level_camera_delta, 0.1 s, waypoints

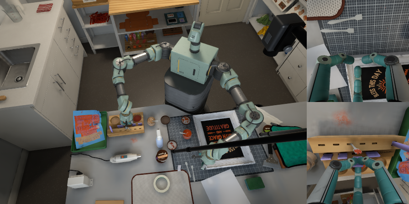R -271 1192 581, -14 99 -1, -90 -12 41, 2, tips 0 -8 145, 6 2 146, -10 6 146. L 245 1213 306, -8 100 3, -54 -7 84, 20, tips 0 19 133, 16 -9 132, -15 -9 132. Base. Camera 1280, -6 84 53, 100 7 0

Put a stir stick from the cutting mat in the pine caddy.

R500509500499500500498t500509495i486495492m514491491 L463529446497497493501t500500500i501499500m500500500 B500500500
